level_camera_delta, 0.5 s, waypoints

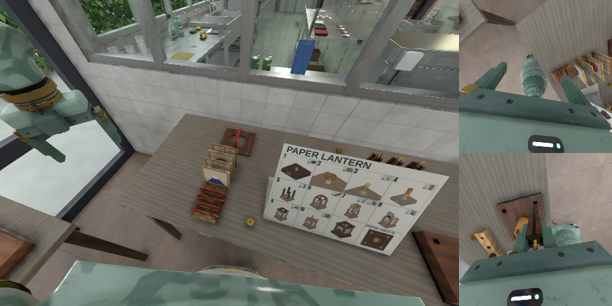R 768 387 -57, -1 100 -1, -25 -1 -97, 24. L -339 273 249, 0 100 0, 87 0 50, 110. Base. Camera 1410, 0 77 64, 100 0 0

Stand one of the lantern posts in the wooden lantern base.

R500519499500500500477 L500501500 B500500500
